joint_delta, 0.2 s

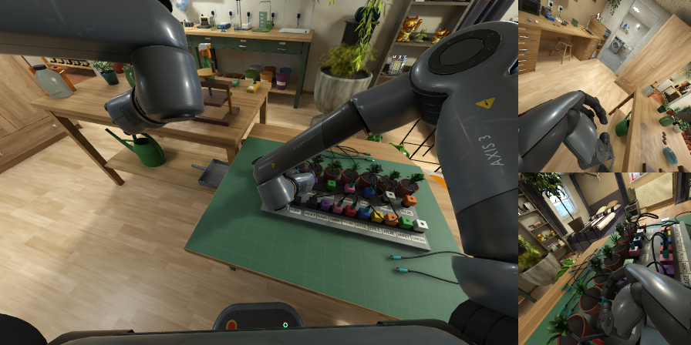R joints 111 38 -121 111 -123 87 42, 546 -146 74, 86 5 -51, -5 -98 -18, 0, tips 17 35 107, 25 56 109, 6 45 64, -14 43 56. L joints 138 75 -112 123 -107 104 21, 507 243 344, 90 19 -40, 31 -91 27, 5, tips 17 -31 108, 25 -61 109, 6 -44 75, -13 -40 66. Torso joints 513. Base. Head -1 47. Camera 129 -1 527, 68 -2 -74, -3 -100 0

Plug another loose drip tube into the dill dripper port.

R497498498501499499503501t502512495i499488493m500500500r500500500 L500498500498501500499499t500500500i501500500m500500500r500500500 B500500500
